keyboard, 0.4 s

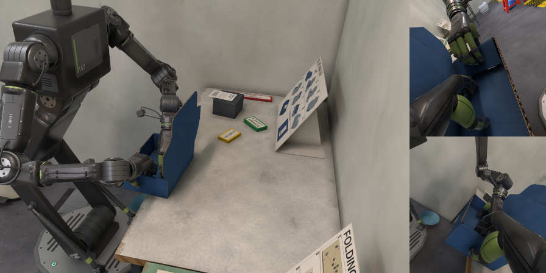R -181 786 1025, 13 93 33, 29 -36 89, 36, tips 15 20 124, 21 69 125, 4 72 125, -13 68 122, -28 69 109. L -113 817 1134, 1 100 1, -3 -1 100, 68, tips 14 -6 125, 21 -91 125, 4 -87 124, -12 -91 122, -28 -92 108. Base. Camera 1614, 2 52 86, 100 -4 0

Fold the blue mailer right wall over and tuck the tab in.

R> f13 s2 k7 j2 x17 thumb 0 1 0 index 0 -2 -1 middle 0 -2 0 ring 0 -1 -1 little 0 -2 0 L> z3
